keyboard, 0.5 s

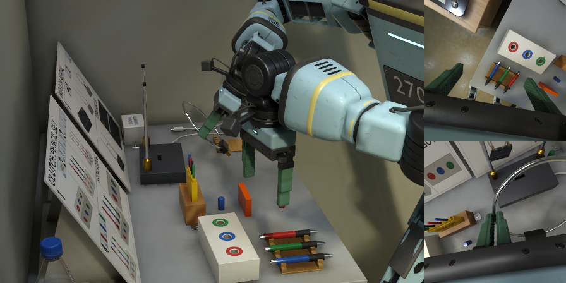R -20 658 1525, -57 82 -3, 3 6 100, 6. L 94 584 1118, 0 100 0, -45 0 89, 110. Base. Camera 795, 0 41 91, 100 0 0

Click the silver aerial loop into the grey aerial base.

R> a37 r4 w8 i2 q4 j27 x6
